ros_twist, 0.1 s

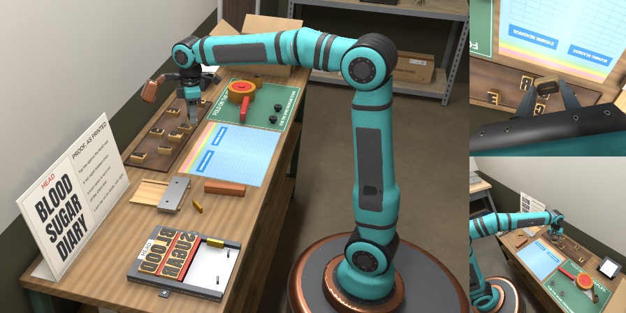R 579 -399 102, -1 -1 -100, -11 99 -1, 44. Camera 662 1046 942, -13 -81 -57, -99 14 2

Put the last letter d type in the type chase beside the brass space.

twist: {linear: {x: -0.010, y: 0.276, z: -0.004}, angular: {x: 0.00, y: 0.03, z: -1.08}}
gripper: {position: 0.033}
